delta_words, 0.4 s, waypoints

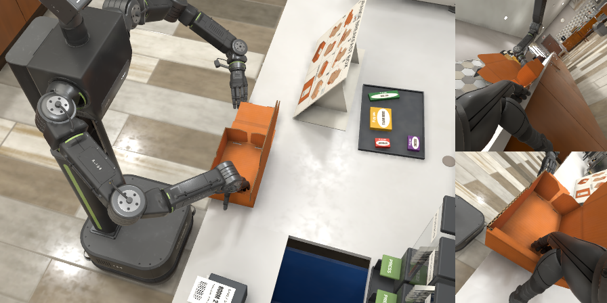R -33 1404 782, -10 96 -27, 39 29 87, 81, tips 13 -10 103, 18 88 105, 3 90 105, -10 90 102, -24 88 86. L -17 1451 1215, 2 84 -54, -3 54 84, 81, tips 13 10 103, 17 -89 104, 3 -90 105, -10 -90 102, -24 -88 86. Base. Camera 2323, -3 83 56, 100 3 0

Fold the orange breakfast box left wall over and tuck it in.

R left 3 down 8 near 4 tipnear 1 tipleft 1t499500501i500501499m501497502r500500500l501500500 L right 16 up 56 near 25 tipaway 1t500500500i500500501m500500500r499499500l500500500 B500500500
